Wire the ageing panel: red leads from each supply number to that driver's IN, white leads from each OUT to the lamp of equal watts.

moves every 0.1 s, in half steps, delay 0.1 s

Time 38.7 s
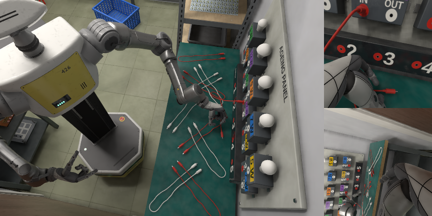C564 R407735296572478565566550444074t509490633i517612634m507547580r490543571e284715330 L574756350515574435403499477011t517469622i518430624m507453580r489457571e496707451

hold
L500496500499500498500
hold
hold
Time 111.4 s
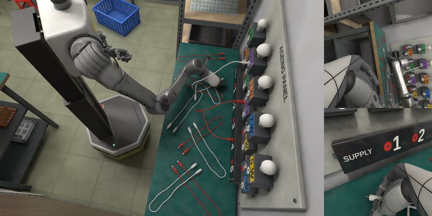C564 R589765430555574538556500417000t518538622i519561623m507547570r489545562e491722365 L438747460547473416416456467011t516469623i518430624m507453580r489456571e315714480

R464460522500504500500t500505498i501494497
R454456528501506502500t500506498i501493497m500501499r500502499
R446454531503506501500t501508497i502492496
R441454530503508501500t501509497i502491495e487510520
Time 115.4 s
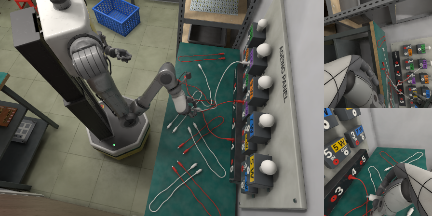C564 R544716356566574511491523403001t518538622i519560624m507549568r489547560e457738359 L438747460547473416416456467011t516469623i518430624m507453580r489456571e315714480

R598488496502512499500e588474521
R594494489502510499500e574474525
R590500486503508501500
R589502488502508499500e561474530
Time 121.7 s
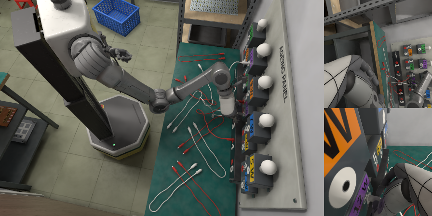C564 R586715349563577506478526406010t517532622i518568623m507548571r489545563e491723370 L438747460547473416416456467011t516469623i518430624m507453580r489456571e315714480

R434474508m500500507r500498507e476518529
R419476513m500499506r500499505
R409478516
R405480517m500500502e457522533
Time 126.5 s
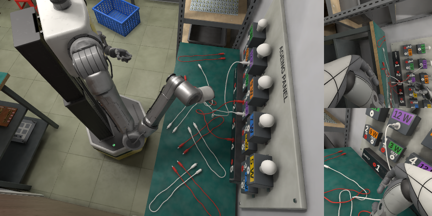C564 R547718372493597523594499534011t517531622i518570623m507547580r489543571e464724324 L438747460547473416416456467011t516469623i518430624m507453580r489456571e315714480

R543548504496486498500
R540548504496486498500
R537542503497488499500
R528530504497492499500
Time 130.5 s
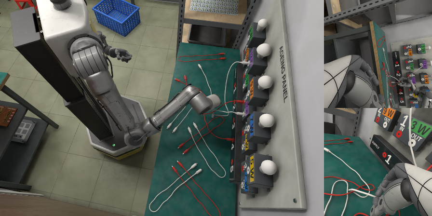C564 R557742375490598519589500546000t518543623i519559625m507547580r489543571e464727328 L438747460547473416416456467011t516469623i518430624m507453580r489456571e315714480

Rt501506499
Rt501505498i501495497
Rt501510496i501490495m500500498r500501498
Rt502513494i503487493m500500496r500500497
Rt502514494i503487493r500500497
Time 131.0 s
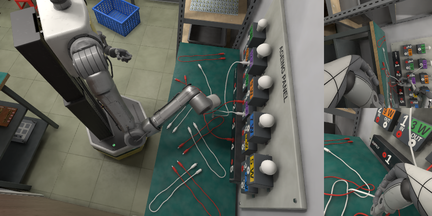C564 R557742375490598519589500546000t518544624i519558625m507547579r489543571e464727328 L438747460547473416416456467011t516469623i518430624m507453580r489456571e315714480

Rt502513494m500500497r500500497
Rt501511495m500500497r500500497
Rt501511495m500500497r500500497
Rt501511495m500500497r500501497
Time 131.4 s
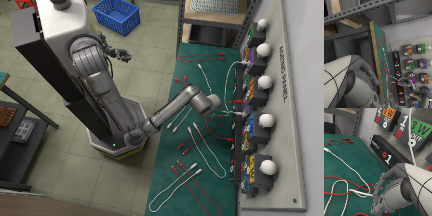C564 R557742375490598519589500546000t519546623i524556625m507547575r489544566e464727328 L438747460547473416416456467011t516469623i518430624m507453580r489456571e315714480

Rt501511495m500500497r500501497
Rt501511495m500500497r500501497
R496496505t501511495m500500497r500501497
R494494509t501511495m500501497
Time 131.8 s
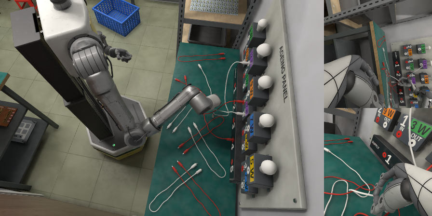C564 R557742375490598519589500546000t519546623i524556625m507547571r489544563e464727328 L438747460547473416416456467011t516469623i518430624m507453580r489456571e315714480

R489490516t501511495r500501499e500506512
R484486524500498500500t501511495r500502499e500506514
R481484530t501511495m500501499
R481484530500498500500t501511495
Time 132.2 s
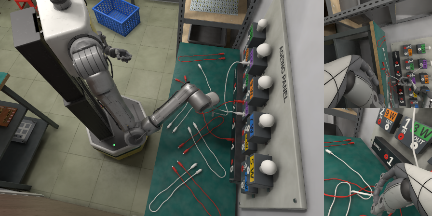C564 R555740379490598519589500546000t519546623i524556625m507548568r489546560e464728331 L438747460547473416416456467011t516469623i518430624m507453580r489456571e315714480

R480484529500498500500t501511495
R481484530500496500500t501511495
R481484530t501511495
R478486530500498500500t501511495
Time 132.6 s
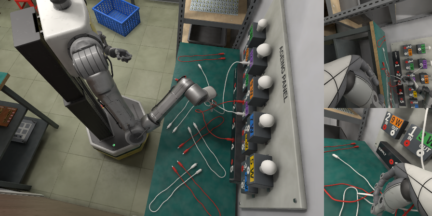C564 R551737386490598518588500548000t519546623i524556625m507549568r489547560e464729333 L438747460547473416416456467011t516469623i518430624m507453580r489456571e315714480

R477488531500496500500t501511495
R476490529t501511495
R475492527501496502500t501511495
R473494528t501511495
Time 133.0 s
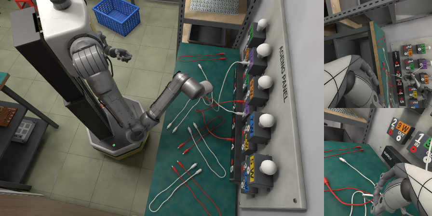C564 R547735392490598518587500549000t519546623i524556625m507549567r489547560e464729334 L438747460547473416416456467011t516469623i518430624m507453580r489456571e315714480

R473494528500496500500t501512495
R473494528500496500500t501512495
R473494528500496500500t501511495
R473494528500496500500t501511495
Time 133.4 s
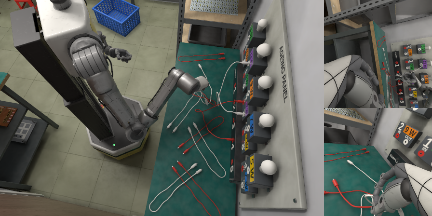C564 R542734398489598518585500552000t519546623i524556625m507549567r489547560e462731336 L438747460547473416416456467011t516469623i518430624m507453580r489456571e315714480

R474494526500496500500t501511495
R474496526501496502500t501511495e492510517
R474496526501496502500t501511495
R475494525500496500500t501511495
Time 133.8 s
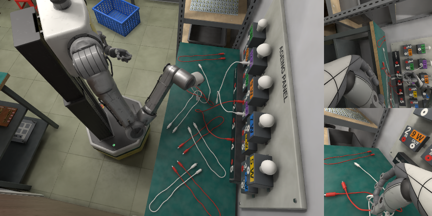C564 R535734404488598517584501555000t519546623i524556625m507549567r489547560e461733340 L438747460547473416416456467011t516469623i518430624m507453580r489456571e315714480

R483496518t501511495
R490496511t501511495
Rt501511495
R497498502t501511495
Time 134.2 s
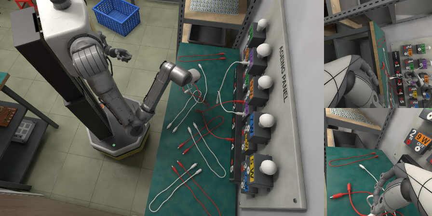C564 R532733408488598517583500556000t519546623i524556625m507549567r489547560e461733342 L438747460547473416416456467011t516469623i518430624m507453580r489456571e315714480

Rt501511495
Rt501511495
Rt501511495
Rt501511495
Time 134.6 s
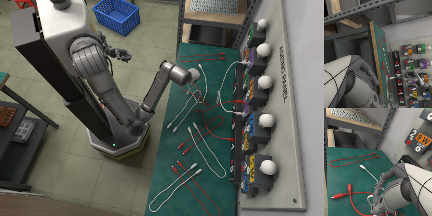C564 R532733408488598517583501556000t519546623i524556625m507549567r489547560e460733342 L438747460547473416416456467011t516469623i518430624m507453580r489456571e315714480

Rt501511495
Rt501511495
Rt501511495
R496498498t501511495
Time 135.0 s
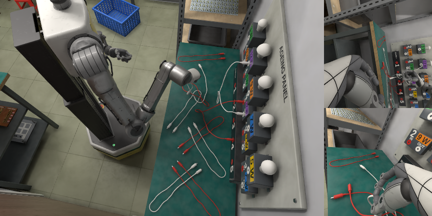C564 R532733408488598517583501556000t519546623i524556625m507549567r489547560e460733342 L438747460547473416416456467011t516469623i518430624m507453580r489456571e315714480

R491500496502506499500t501511495
R482504497502516499500t501511495
R471506495503528501500t501511495
R464506492503534501500t501511495
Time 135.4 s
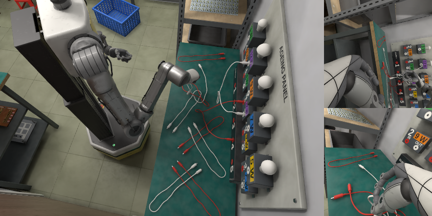C564 R531734408489598519586500551000t519546623i524556625m507549567r489547560e457735342 L438747460547473416416456467011t516469623i518430624m507453580r489456571e315714480

R461508491503536501500t501511495
R461510491506538501500t501511495
R461510491506538501500t501511495
R464508492503536501500t501511495e443508514
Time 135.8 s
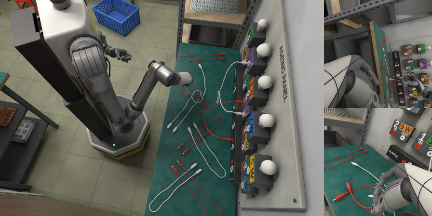C564 R523735406494597524597499526000t519546623i524556625m507549567r489547560e443739348 L438747460547473416416456467011t516469623i518430624m507453580r489456571e315714480

R469510491503536501500t501511495e458502493
R477512486503534501500t501511495e466498483
R490514480504528502500t501511495e473496484
R504516476506526501500t501511495e475498494
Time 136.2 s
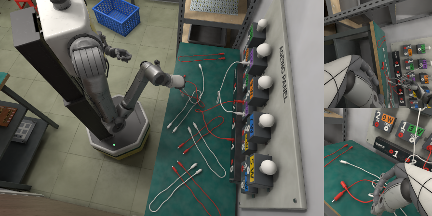C564 R517738403502596528600499496000t519546623i524556625m507549567r489547560e431739348 L438747460547473416416456467011t516469623i518430624m507453580r489456571e315714480

R513518471506528499500t501511495e475500501
R514518470506528499500t501511495e478498490
R515520467508530497500t501511495e478496488
R517522466510534496500t501511495e475498497
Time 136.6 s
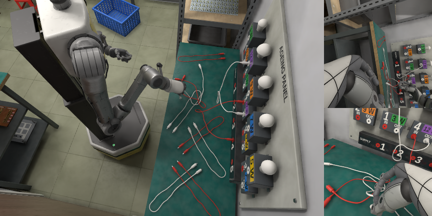C564 R519742398507595532597500478000t519546623i524556625m507549567r489547560e427739347 L438747460547473416416456467011t516469623i518430624m507453580r489456571e315714480

R516522464509536495500t501511495e478498495
R517522466509534495500t501511495e484496489
R515526467509534495500t501511495e486494485
R513528471509534495500t501511495e484496493
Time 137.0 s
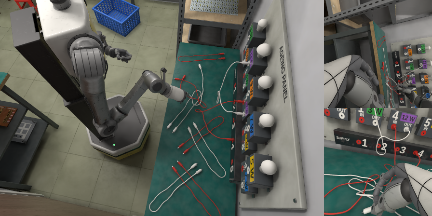C564 R523746391519592535589500454000t519546623i524556625m507549567r489547560e422739345 L438747460547473416416456467011t516469623i518430624m507453580r489456571e315714480

R512530474507532493500t501511495e480498505
R513532475507530493500t501511495e483498503
R511532477506528494500t501511495e491498496
R510532478504526495500t501511495e499498491
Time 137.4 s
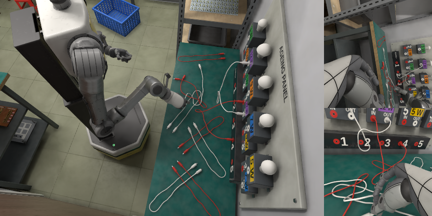C564 R527753385531588535575500433000t519546623i524556625m507549567r489547560e419738345 L438747460547473416416456467011t516469623i518430624m507453580r489456571e315714480

R509532480502524496500t501511495e503498493
R508532486501520497500t501510495i497490494m500500501r500499501e500502504
R507528489500516500500t500502497i497496496m500499504r500498504e503504508
R504522491500512500500t498491499i495508499m500500507r500497508e507502500
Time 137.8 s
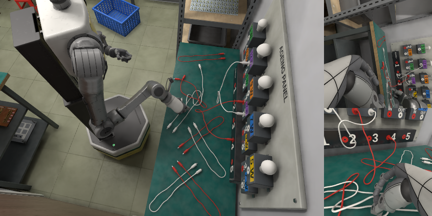C564 R529761380540587530560500420000t519544624i522557625m507549568r489547560e419738344 L438747460547473416416456467011t516469623i518430624m507453580r489456571e315714480

R503512493500508500500t498488499i497512499m500499510r500500508e505500497
R501506497t498487499i497514500m500499509r500499506
Rt499492500i499508500m500498505r500499504
Rm500500502
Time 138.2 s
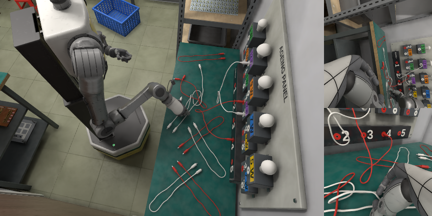C564 R530763379541587528556500417007t517534622i518567623m507547578r489545569e420738344 L438747460547473416416456467011t516469623i518430624m507453580r489456571e315714480

Rm500500501
R500494500t500501500i500499500
R500482500
R500468500
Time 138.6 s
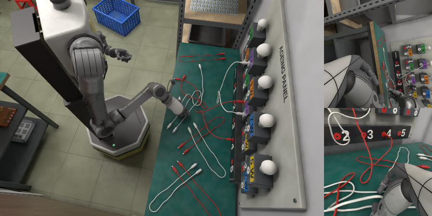C564 R530763379541587528556500417012t517531622i518570623m507547580r489543571e420738344 L438747460547473416416456467011t516469623i518430624m507453580r489456571e315714480

R500454500
R500450500e517502501
R500460500e516500499
R500474500e512500500
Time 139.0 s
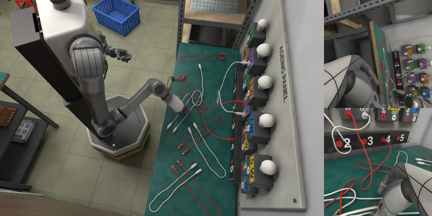C564 R530754379541587528556500417010t517532622i518570623m507547580r489543571e422738345 L438747460547473416416456467011t516469623i518430624m507453580r489456571e315714480

R499488498
hold
hold
hold
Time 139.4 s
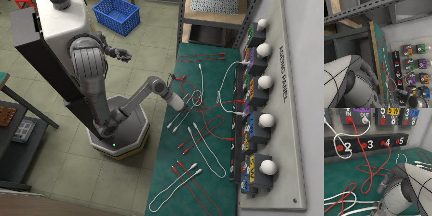C564 R530751379541587528556500417010t517532622i518570623m507547580r489543571e423738344 L438747460547473416416456467011t516469623i518430624m507453580r489456571e315714480

hold
R500500500
R502500499
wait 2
R500502500t500498500i500502500
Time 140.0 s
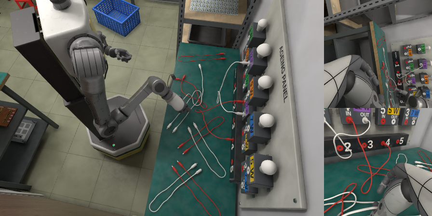C564 R530751379541587528556500417010t517532622i518570623m507547580r489543571e424738344 L438747460547473416416456467011t516469623i518430624m507453580r489456571e315714480

R498504501t499495500i499505500
R497504502t499492500i499508500
R497506502t498489500i498510500
R498508501t498489503i499511503
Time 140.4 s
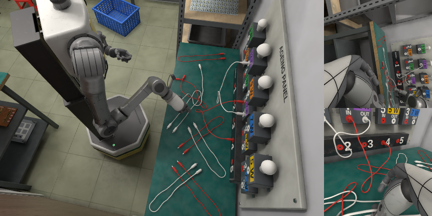C564 R530752379541587528556500417019t516526622i517576623m507547580r489543571e423738345 L438747460547473416416456467011t516469623i518430624m507453580r489456571e315714480

R499508503t497488506i499511506
R498506504t498489509i500511509
R497506502
R497508502
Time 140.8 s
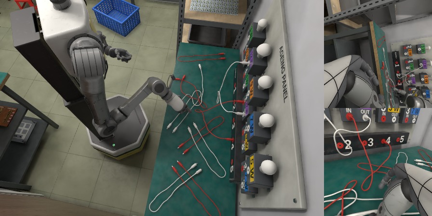C564 R530754380541587528556500417041t513512630i516591631m507547580r489543571e422738345 L438747460547473416416456467011t516469623i518430624m507453580r489456571e315714480

R498508504
R498506504
R497506502
R498508501
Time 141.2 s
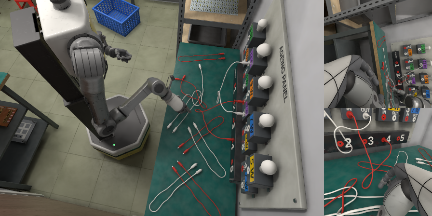C564 R529756380541587528556500417043t512510632i516592633m507547580r489543571e421738345 L438747460547473416416456467011t516469623i518430624m507453580r489456571e315714480

R499506503
R498498504
R498488504
R495474503
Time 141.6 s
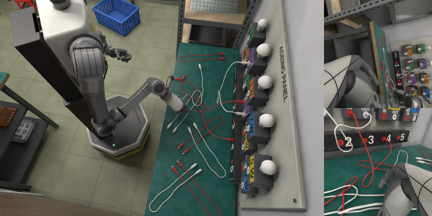C564 R529756381541587528556500417044t512510632i516592633m507547580r489543571e421738346 L438747460547473416416456467011t516469623i518430624m507453580r489456571e315714480

R495464503e513502502
R498466504e514502500
R499476503e511502503
hold
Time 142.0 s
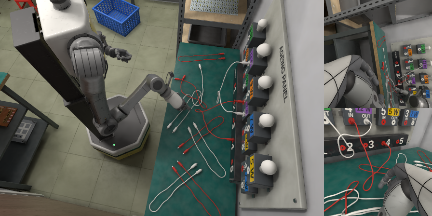C564 R528749382541587528556500417044t512510632i516592633m507547580r489543571e423739347 L438747460547473416416456467011t516469623i518430624m507453580r489456571e315714480

hold
hold
R500484496502498499500t501503496i500497496
R501468490503494498500t502506493i500493493
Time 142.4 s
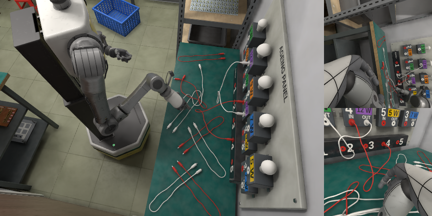C564 R528749382541587528557500418043t512510631i516592633m507547580r489543571e423739347 L438747460547473416416456467011t516469623i518430624m507453580r489456571e315714480

R501448490504486495500t502509491i500491491
R500436496506480494500t502510494i500490494e517492463
R495448522506478494500t502510497i501490497e516494473
R489470554507476493500i501490499e507498496
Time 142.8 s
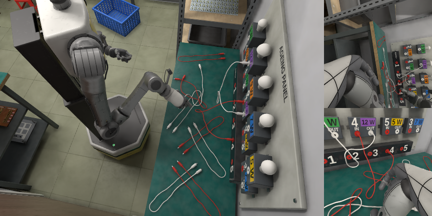C564 R528737381541584536565501424027t515521623i517580624m507547580r489543571e425738342 L438747460547473416416456467011t516469623i518430624m507453580r489456571e315714480

R484490580507476493500i501495500e497504514
R482504596509476495500t500503500i500495500e493506523
R484514599509476495500t500503500i500496500e493506523
R486522596507478493500t500503500e493504519
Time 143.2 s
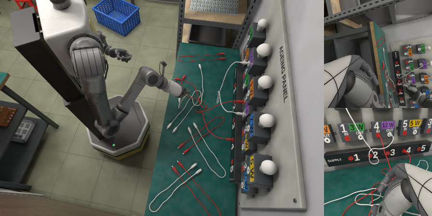C564 R525736400537580547578501438018t516526622i518572624m507547580r489543571e426738344 L438747460547473416416456467011t516469623i518430624m507453580r489456571e315714480

R494542586507480493500t501504500i500498500
R504558575507482496500t500502500i500498500
R509570567507484496500t500505499i501494498m500500498r500500499
R511570559507486496500t500502500i500499500m499500500r500500501
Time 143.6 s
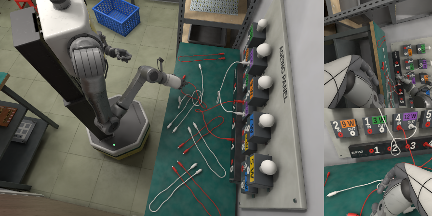C564 R524745419533576556586500449012t516530622i518569624m507547580r489543571e425739348 L438747460547473416416456467011t516469623i518430624m507453580r489456571e315714480

R509554541503490498500i500501500e507502503
R506534525502494499500m500500501r500500501
R504516510
hold
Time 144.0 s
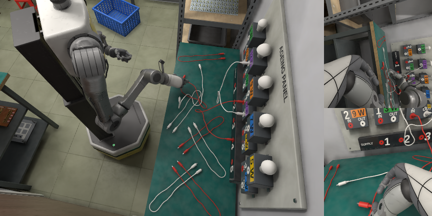C564 R526755427530575559589500455010t517532622i518569623m507547580r489543572e426740350 L438747460547473416416456467011t516469623i518430624m507453580r489456571e315714480

R499500498
hold
R500500500
R504504507500498500500e511500495
R508508516e525500491
R514516527502496499500e539500495
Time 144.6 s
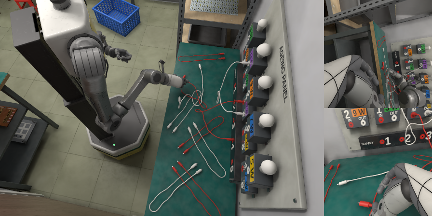C564 R526756428530575560590500456011t517532622i518569623m507547580r489543572e427740350 L438747460547473416416456467011t516469623i518430624m507453580r489456571e315714480

R518522533e536502506
R517524532501496502500
R511524526
R506524513500498500500
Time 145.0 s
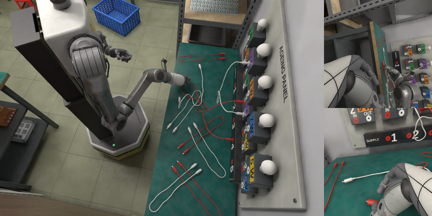C564 R530761435528574561591500458011t517532622i518569623m507547580r489543572e434740351 L438747460547473416416456467011t516469623i518430624m507453580r489456571e315714480

R501522502
R499518498
R499512498
hold
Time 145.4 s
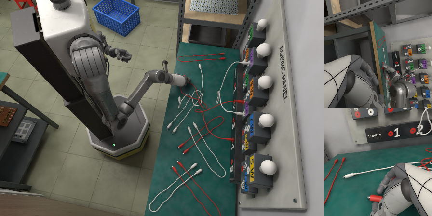C564 R531766436528574561591500459010t517532622i518569623m507547580r489543572e434740352 L438747460547473416416456467011t516469623i518430624m507453580r489456571e315714480

hold
Rt500501500i500499500
Rt500504500i500496500
hold
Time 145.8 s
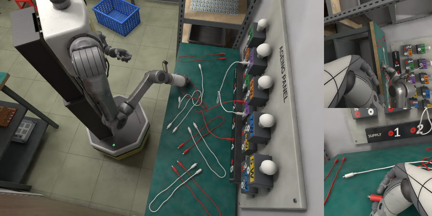C564 R531766436528574561591500459010t517532622i518569623m507547580r489543572e434740353 L438747460547473416416456467011t516469623i518430624m507453580r489456571e315714480

Ri500496500
Rt501504500i501496500
Ri501496500
Rt501504500i501495500
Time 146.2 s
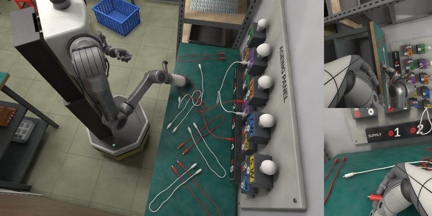C564 R531766436528574561591500459005t517535622i519565624m507547580r489543572e434740353 L438747460547473416416457467011t516469623i518430624m507453580r489456571e315714480

Rt500499500i499500500
Rt500504499i500495498m500500499r500500499
Rt501510497i502491495m500500497r500500497
Rt501513496i502487494m500500496r500500497
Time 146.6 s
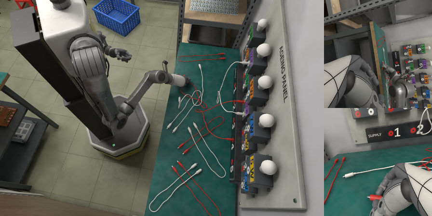C564 R531766436528574561591500459002t517537622i519563624m507547580r489543571e434740353 L438747460547473416416456467011t516469623i518430624m507453580r489456571e315714480

Rt501513496r500500497
Rt501512496m500500497r500500497
Rt501512496m500500497r500500497
Rt501512496m500500497r500500497
